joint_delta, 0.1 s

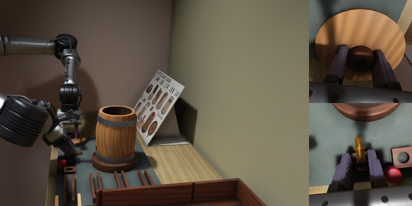R joints 72 42 -106 132 26 -82 98, 424 -142 64, 58 3 -82, 4 -100 0, 25. L joints 91 20 -120 110 81 -62 2, 420 52 45, 0 0 -100, -100 0 0, 41. Torso joints 502. Base. Camera 446 -1243 548, 24 93 -27, 97 -23 6

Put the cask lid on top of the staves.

R504501503502506498498475 L504502503503504497499491 B500500500
